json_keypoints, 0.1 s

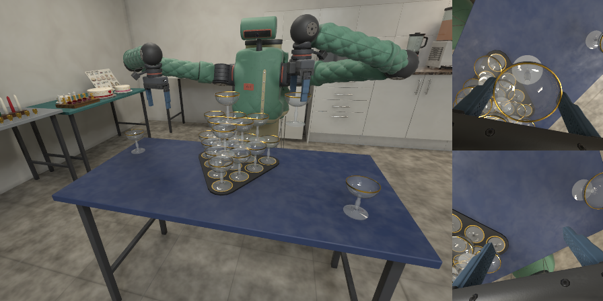R 706 -341 990, 0 0 -100, -28 -96 0, 102. L 725 249 1050, 0 0 -100, 93 38 0, 91. Base. Camera 1589 241 1220, -87 -27 -42, -28 96 -3
{"right": {"points": [706.1, -341.0, 1109.5, 723.5, -281.9, 989.8, 689.0, -399.2, 989.3]}, "left": {"points": [724.5, 248.6, 1170.5, 776.4, 270.0, 1050.8, 673.6, 227.9, 1050.2]}, "base": [0.0, 0.0, 0.000]}

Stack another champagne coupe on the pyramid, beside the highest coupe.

{"right": {"points": [696.1, -390.8, 1082.1, 714.3, -331.8, 962.4, 678.2, -448.6, 961.8]}, "left": {"points": [716.4, 200.3, 1189.3, 766.1, 220.6, 1069.6, 667.8, 180.4, 1069.0]}, "base": [0.0, -0.1, 0.000]}
